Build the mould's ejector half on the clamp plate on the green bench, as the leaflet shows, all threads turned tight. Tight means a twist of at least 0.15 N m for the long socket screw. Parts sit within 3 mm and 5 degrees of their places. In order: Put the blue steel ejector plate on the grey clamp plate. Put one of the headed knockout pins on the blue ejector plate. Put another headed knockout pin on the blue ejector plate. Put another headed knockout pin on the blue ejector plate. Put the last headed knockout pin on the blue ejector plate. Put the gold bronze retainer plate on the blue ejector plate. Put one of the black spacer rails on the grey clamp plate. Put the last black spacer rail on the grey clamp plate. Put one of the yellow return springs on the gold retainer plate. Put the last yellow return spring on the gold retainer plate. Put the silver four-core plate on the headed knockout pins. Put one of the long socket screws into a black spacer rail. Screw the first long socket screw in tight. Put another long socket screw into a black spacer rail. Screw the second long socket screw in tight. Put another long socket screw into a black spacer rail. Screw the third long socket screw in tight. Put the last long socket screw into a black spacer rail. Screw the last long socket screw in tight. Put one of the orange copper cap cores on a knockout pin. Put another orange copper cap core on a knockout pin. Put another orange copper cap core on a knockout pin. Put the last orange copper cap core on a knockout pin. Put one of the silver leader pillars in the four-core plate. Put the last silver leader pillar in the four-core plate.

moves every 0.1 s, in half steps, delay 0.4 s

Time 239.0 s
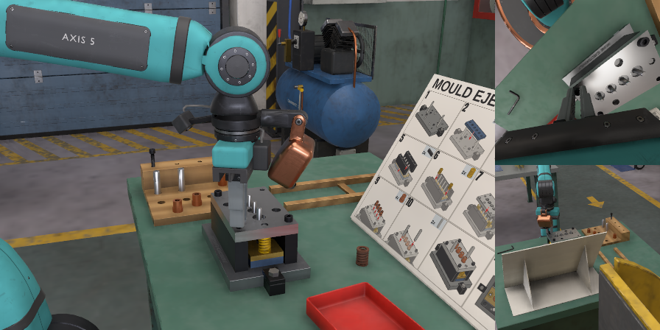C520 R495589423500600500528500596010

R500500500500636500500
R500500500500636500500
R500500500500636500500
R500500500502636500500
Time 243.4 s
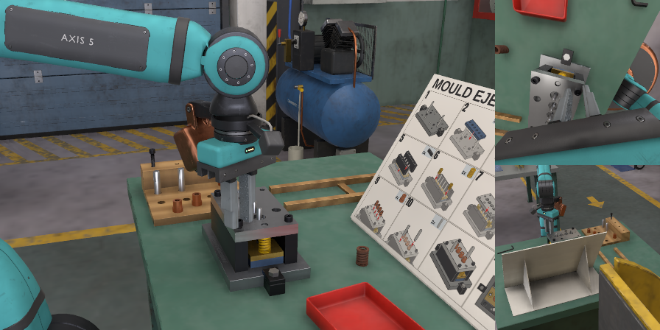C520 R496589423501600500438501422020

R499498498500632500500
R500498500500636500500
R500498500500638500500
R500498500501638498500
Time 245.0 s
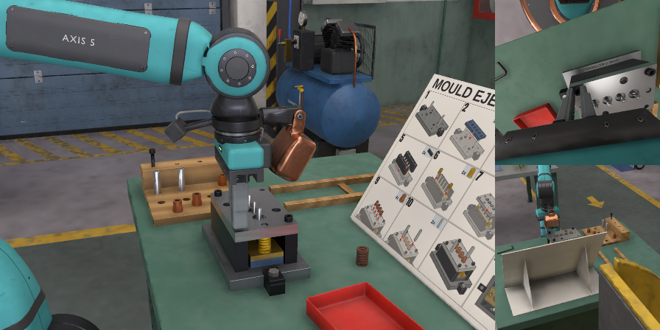C520 R495589423500600501487500599012

R500498500500636500500
R500498500500636500500
R500498500500636500500
R500498500500636500500
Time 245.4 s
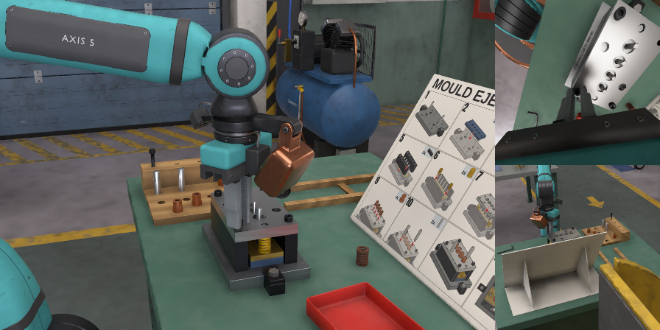C520 R496589423500600500565499576012

R500498500500636500500
R500498500502636500500
R500498500502636499500
R500498500502636499500
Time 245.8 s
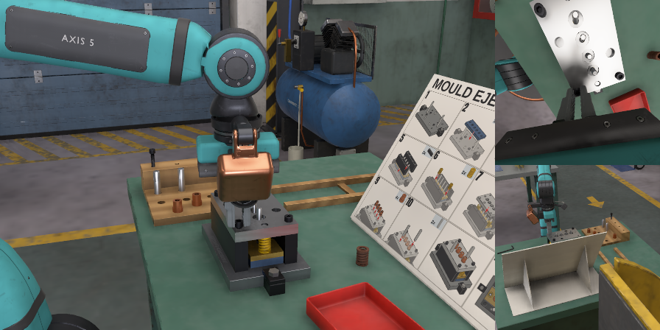C520 R496589423501600500600499503012

R500498500500628500500
R500498500500590500500
hold
hold
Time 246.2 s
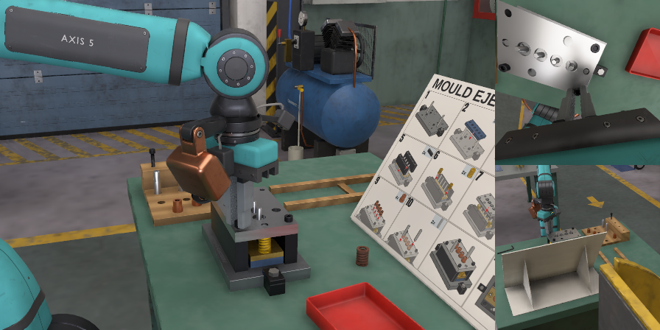C520 R496589423501600500576500435012

hold
hold
R500498500500454500510
R500498500500408500509
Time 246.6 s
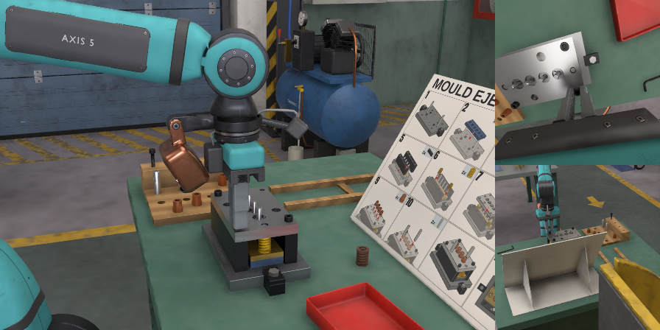C520 R496589423501600500527500404012

R500498500500374500500
R500500500500366500500
R500500500500364500500
R500498500500362500500
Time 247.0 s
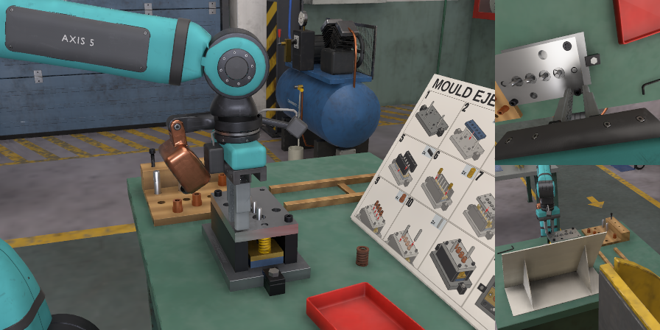C520 R496589423501600500539500408021

R497498499499364498500
R498498499500364498500
R498498500498364498500
R500498500498364500500
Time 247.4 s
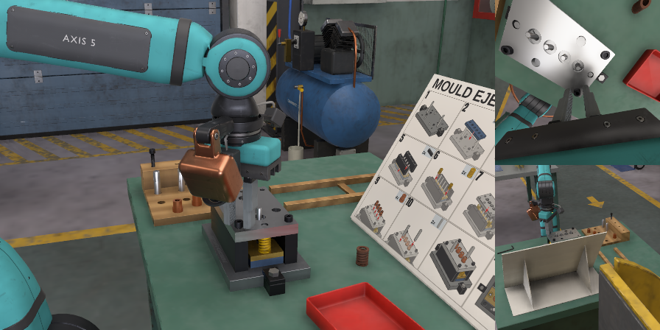C520 R496589423500600500594500466021

R500498500498364499500
R498500499500364500500
R499500499500364500500
R499500498500364500500
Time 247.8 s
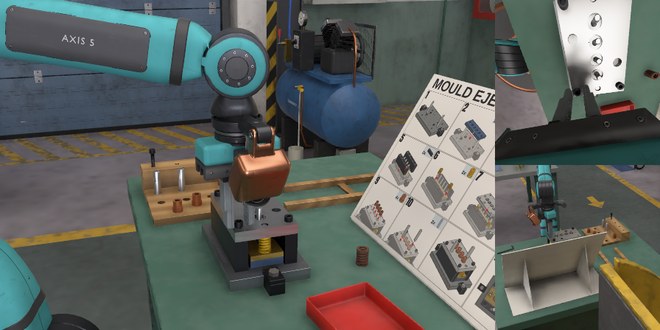C520 R496589423501600500588499547021

R500498500500364500500
R498498500500364500500
R498498500500364500500
R498498499500364500500
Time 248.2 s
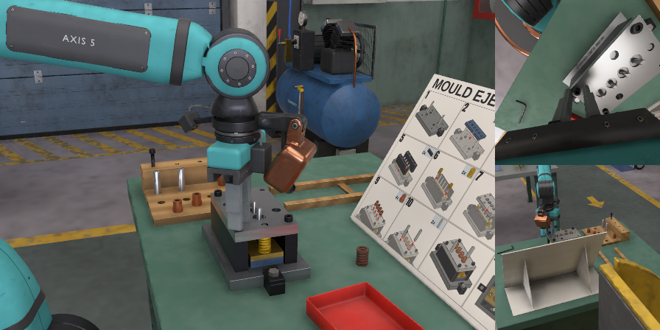C520 R496589423501600500525500597021

R500498500500364500500
R500498500500364500500
R500500500500364500500
R499500498500364500500
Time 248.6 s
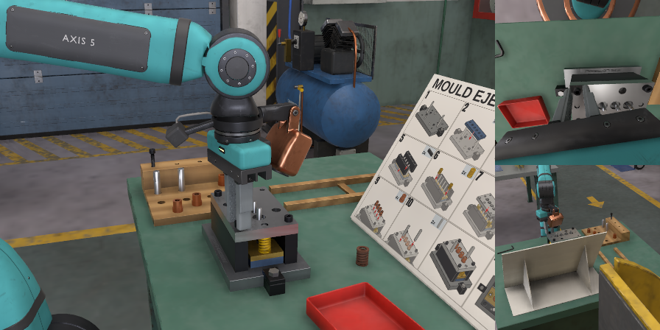C520 R496589423501600500445500583021

R500498498500364500500
R498498500500364500500
R500498500500364500500
R500500500498364499500
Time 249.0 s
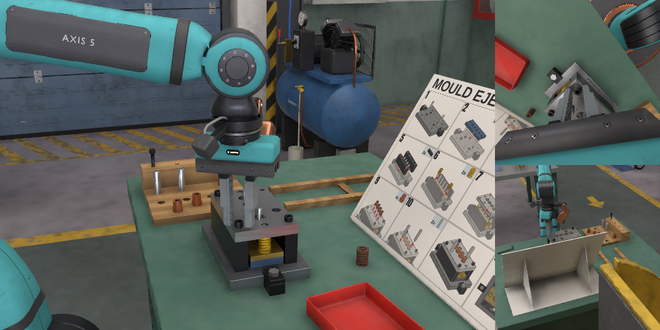C520 R496589423501600500401501515021

R500498500498364499500
R499498499497378500500
R497498499498456501500
R499500498501546502479
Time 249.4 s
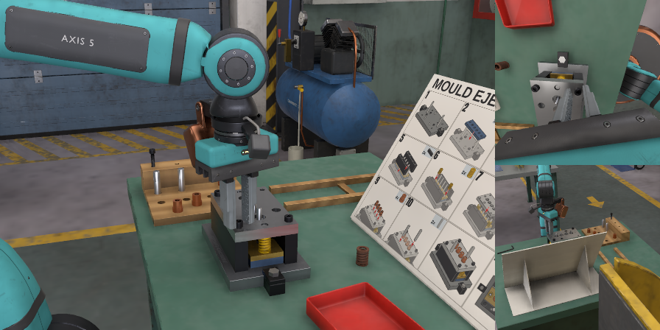C520 R496589423501600501417501445021

R500500500502610499500
R500498500502632499500
R500500500500638500500
R500500500501638501500
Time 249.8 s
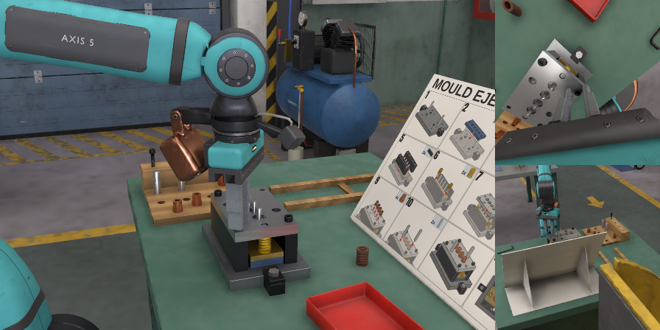C520 R496589423501600500467500406019

R500500500501636498500
R500500500501636498500
R500500500500636498500
R500500502502636500500
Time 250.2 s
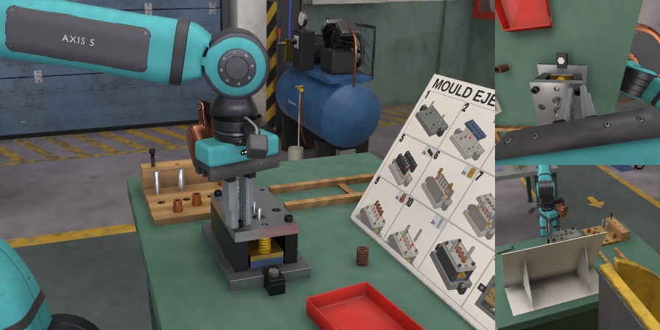C520 R496589423501600500415500448012

R501500502502636499500
R501500502502636499500
R501500502502636499500
R502500501501636498500
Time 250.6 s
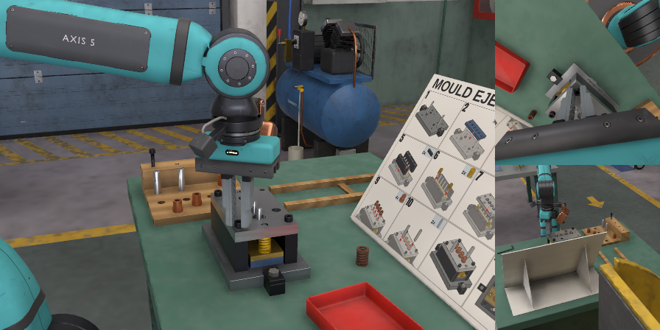C520 R495589423500600500408500538012

R502500501501636498500
R502500500500636500500
R502500500500636500500
R502500500500636500500
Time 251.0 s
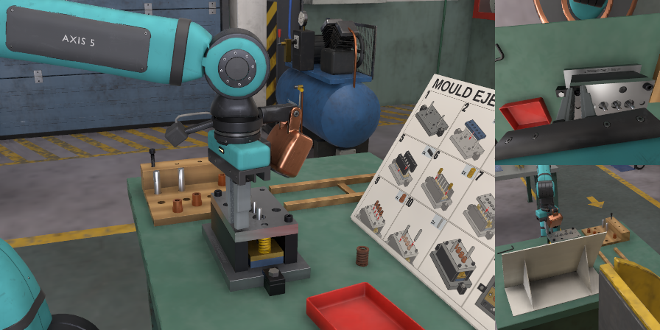C520 R495589423500600500466500594012

R502500499499636498500
R502500499500636500500
R500500500500636500500
R500500500500636500500
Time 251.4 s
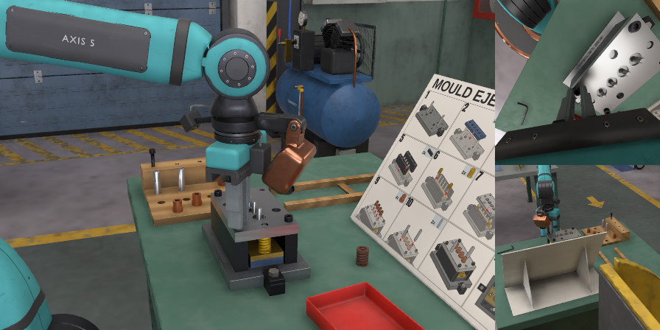C520 R495589423500600501538499593012

R500500500500636500500
R500500500500636500500
R500500500500636500500
R500500500500636500500
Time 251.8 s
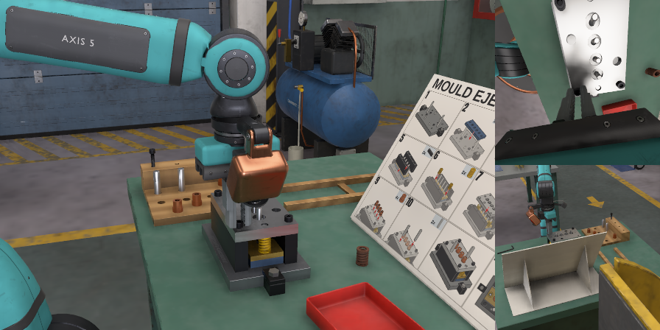C520 R495589423500600500597499524012

R500500500502636499500
R500500500502628499500
R500500500502590501500
R500500500502546501500
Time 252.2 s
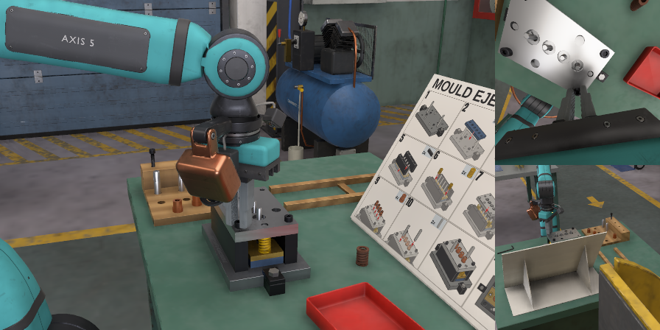C520 R496589423501600500583499444012

hold
hold
hold
R500500500500454500510
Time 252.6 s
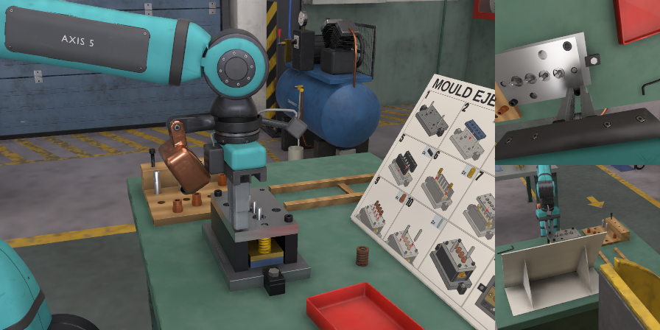C520 R496589423501600500529500404012

R500500500500406500509
R500500500500372500500
R500498500500364500500
R498498499498364499500
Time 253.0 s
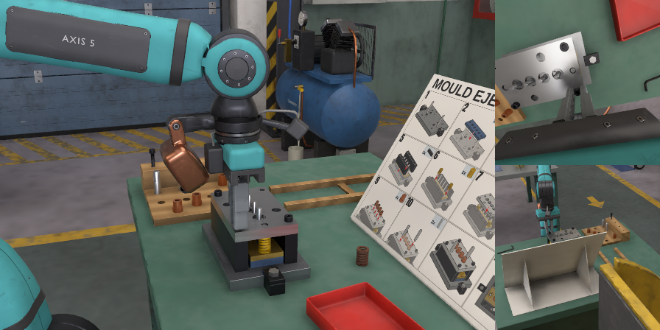C520 R496589423501600500526500403012

R499498498499364498500
R497498499499364498500
R498498500500364500500
R500498500500364500500
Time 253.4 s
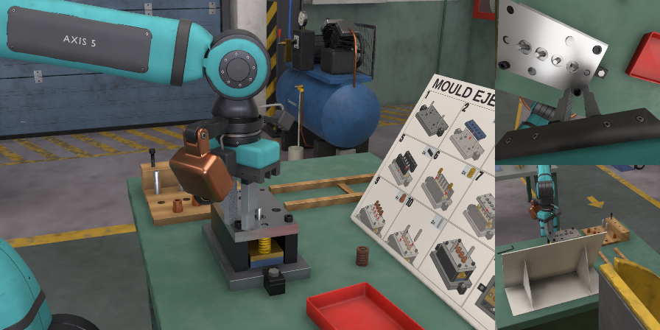C520 R496590423500600500585500447021

R500498500500364500500
R500498500501364498500
R498500499499364497500
R499500499499364499500
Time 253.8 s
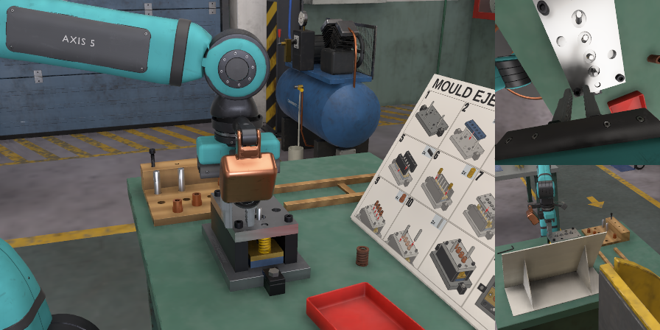C520 R496590423500600500596500528021

R497498499499364498500
R500498500500364500500
R500498500500364500500
R500500500500364500500
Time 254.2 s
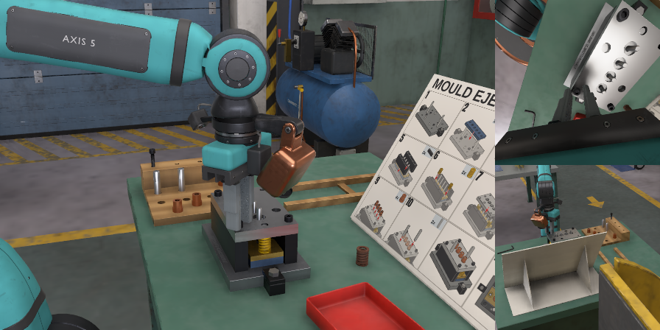C520 R496590423501600500544499590021

R498498499500364500500
R498498499500364500500
R498498499500364500500
R500500500500364500500
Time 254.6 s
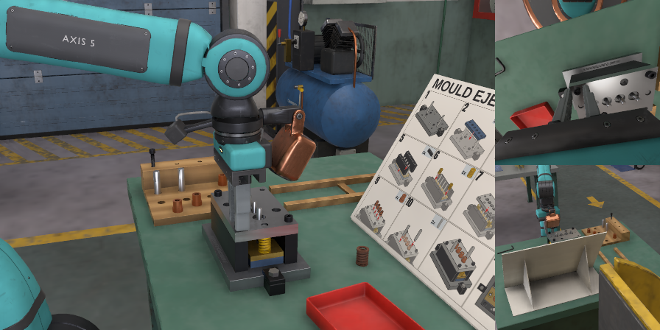C520 R496590423501600500473500596021

R500500500500364500500
R500498500498364500500
R498498498498364500500
R498498500498364500500
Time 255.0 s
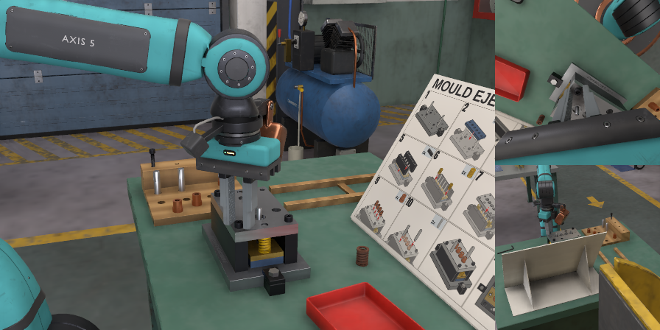C520 R496590423501600500406501534021

R498498499500364500500
R500498500500364500500
R500498500500380500500
R500500500500456500500
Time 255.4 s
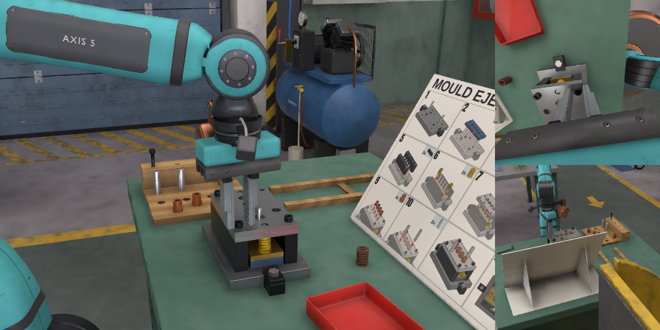C520 R496590423501600500411501454021

R500500500500546500479
R499500498500610500500
R498498501500632500500
R498498501500636500500
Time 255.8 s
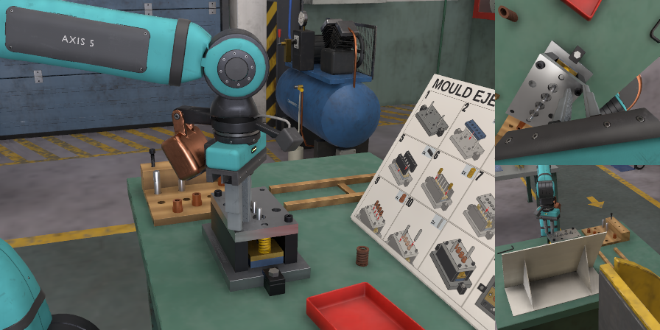C520 R496589423501600500463501407021

R499500501503636500500
R499500502503636499500
R499500502503638499500
R500500502502638500500
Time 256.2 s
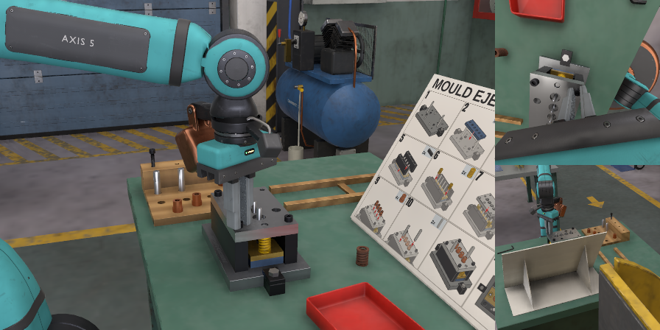C520 R496590423501600500428501431011

R500500502502636500500
R501500502502636499500
R501500502502636499500
R501500502502636499500
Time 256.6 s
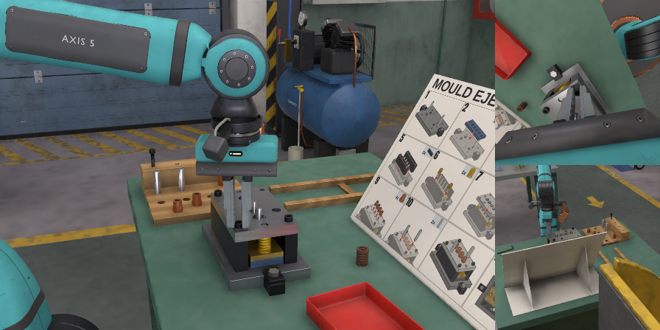C520 R495590423500600500402500518010

R502500501501636498500
R502500501501636498500
R502500500500636500500
R502500500500636500500
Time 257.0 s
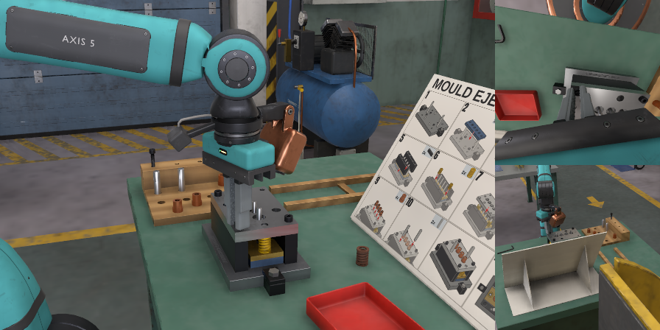C520 R495590423500600500447500585010

R502500500500638500500
R502500499499638498500
R502500499500636500500
R501500499500636500500
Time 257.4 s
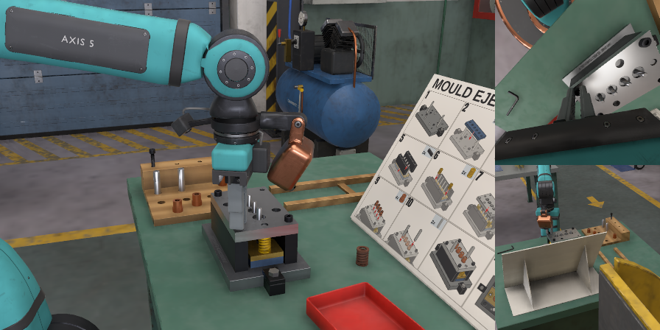C520 R495590423500600501527499596010

R501500498500636500500
R501500498500636500500
R500500498500636500500
R500500498500636500500
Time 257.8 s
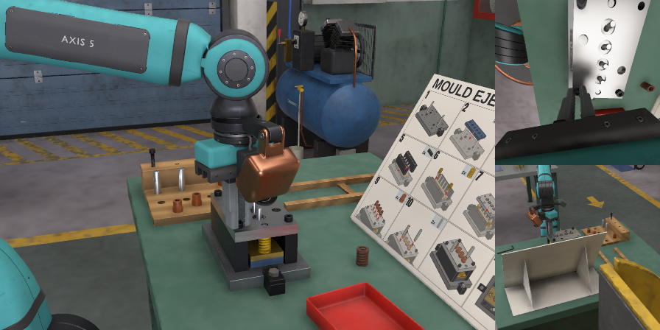C520 R495590423500600501590499544010

R500500500500636500500
R500500500500636500500
R500500500501630502500
R500500500502590501500
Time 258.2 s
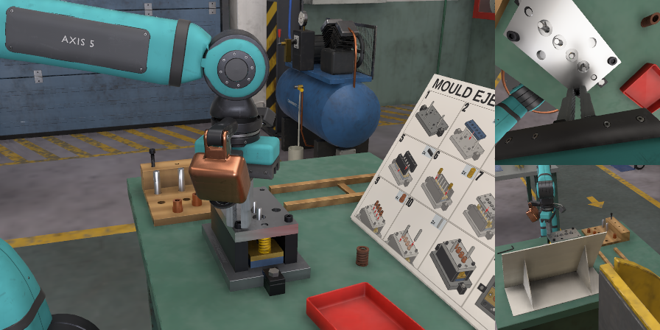C520 R496590423501600500593499463010

R500500500502546501500
hold
hold
hold
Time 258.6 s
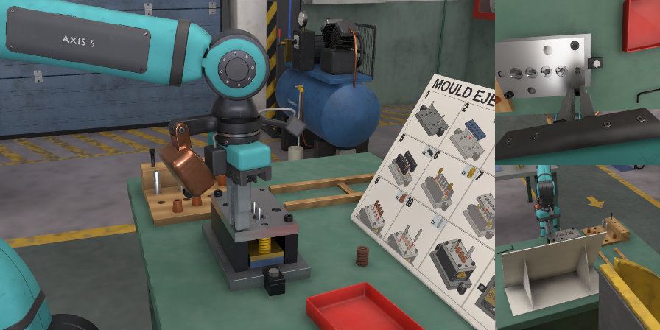C520 R496590423501600500537500407010

R500500500500456500510
R500500500500410500500
R498500499500378500500
R498498499501370498500
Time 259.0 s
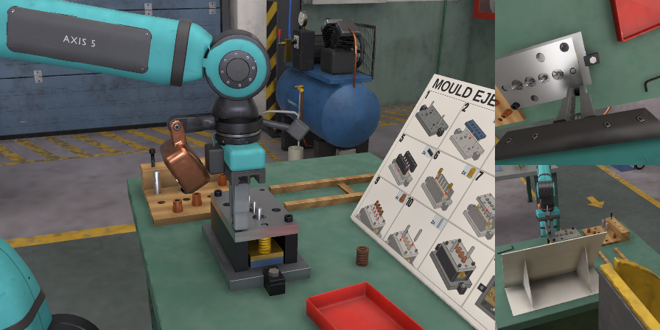C520 R496590423500600500526500404010

R498498499498370499500
R500498500499370498500
R500498500499370498500
R498498501500370500500
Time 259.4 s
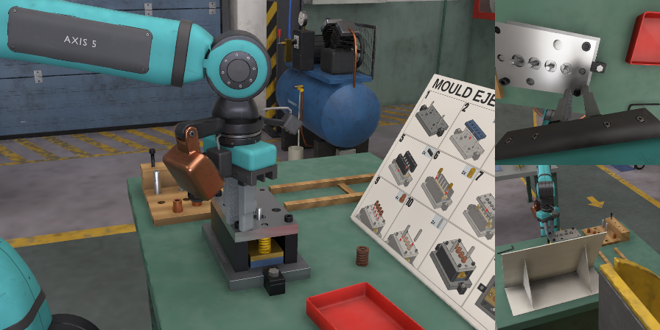C520 R496590423500600500571500429020

R498498500500370500500
R498498500498370500500
R500500500500370500500
R498500499500370500500
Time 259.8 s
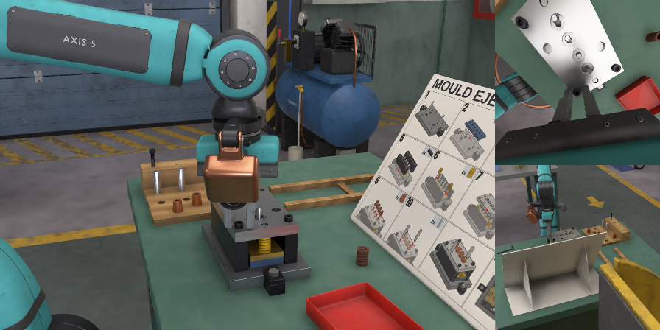C520 R496590423501600500600499501020

R498500499500370500500
R499498498499370498500
R500498500499370498500
R500498500500370500500
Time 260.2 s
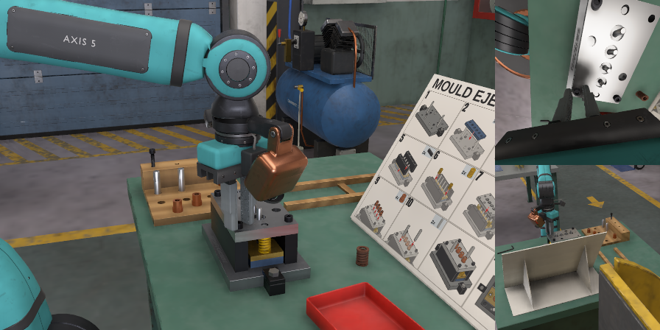C520 R496590423500600500569500573020

R498498500500370500500
R498498500500370500500
R498498499500370500500
R500498500500370500500
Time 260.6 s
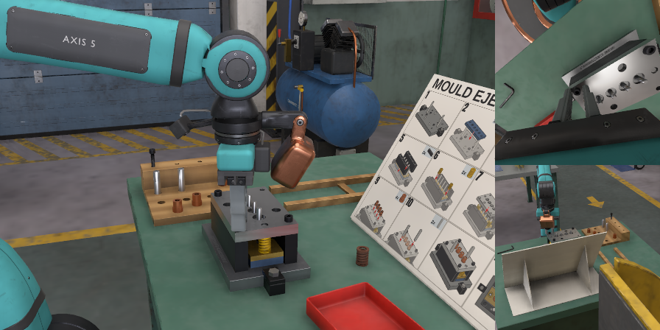C520 R496590423501600500506500600020

R501498499500370500500
R499500498500370500500
R499500498500370500500
R498500500500384500500
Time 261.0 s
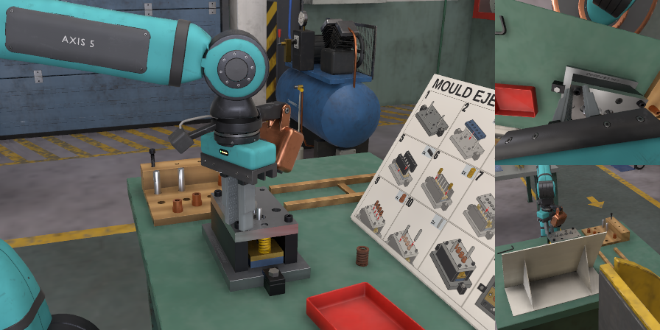C520 R496590423501600500425501567020

R500498500500456500500
R500498500500542502479
R500498500500602502500
R498498500500624500500
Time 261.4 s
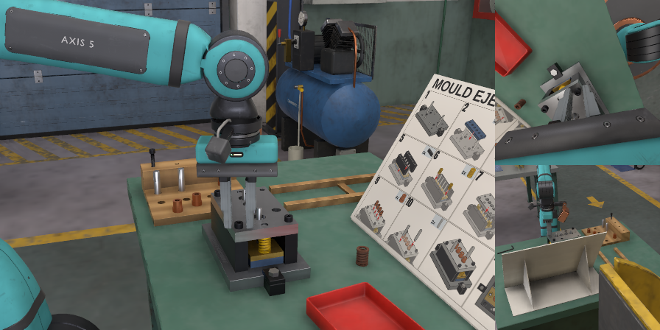C520 R496590423501600500400501493020

R500498500500628500500
R500498500502630500500
R500498500502628499500
R500498500500628497500
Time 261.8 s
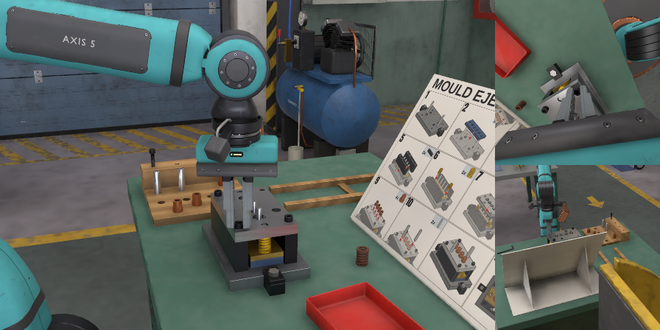C520 R496590423500600500400500505012

R500498500500628500500
R500498500500628500500
R500498500500628500500
R500498500500628500500
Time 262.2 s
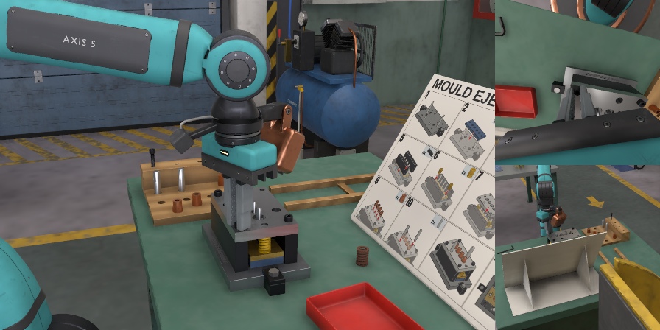C520 R496590423500600501433500574012

R500498500500628500500
R500498500500628500500
R500498500500628500500
R500498500500628500500
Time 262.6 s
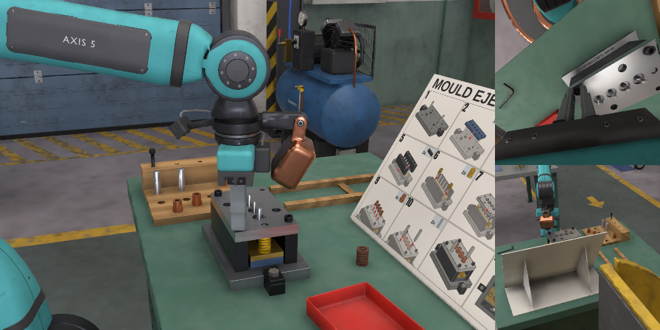C520 R496590423500600500515500599012

R500498500500628500500
R500498500500628500500
R499498502500628500500
R500500502500620500500
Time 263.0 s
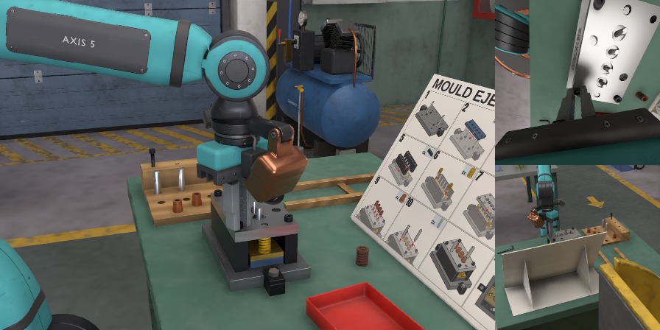C520 R496590423500600500581499559012

R500498500500474500500
hold
hold
hold
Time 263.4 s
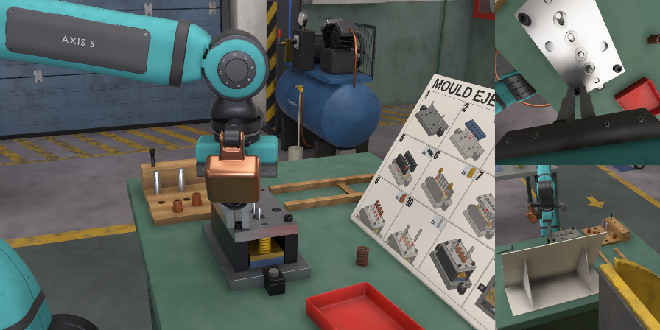C520 R495590423500600500599500486011

hold
R500498498500534500500
R500498498500568500500
R500498500500596500500
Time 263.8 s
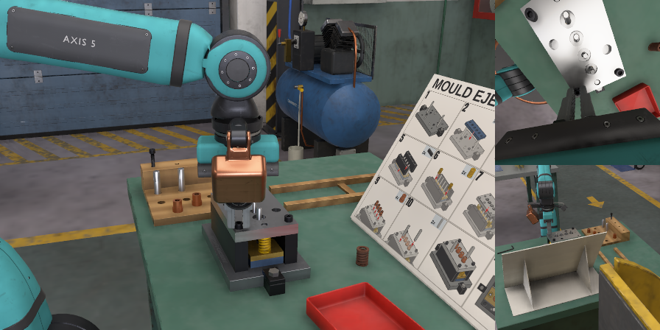C520 R496590423500600500600500505011

R500498500500602500500
R500500500500604500500
R500500500500604500500
R500500500500604500500
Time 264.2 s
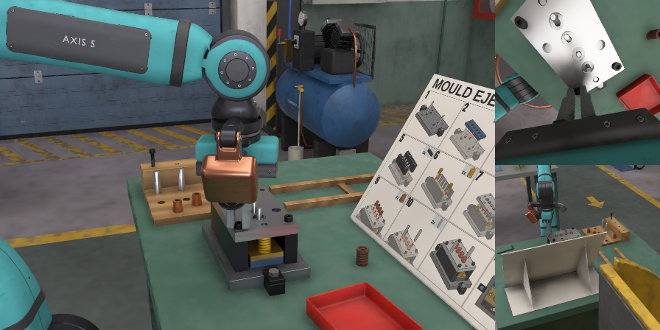C520 R495590423500600500598500482011

R500498500500598500500
R500498500500568500500
hold
hold
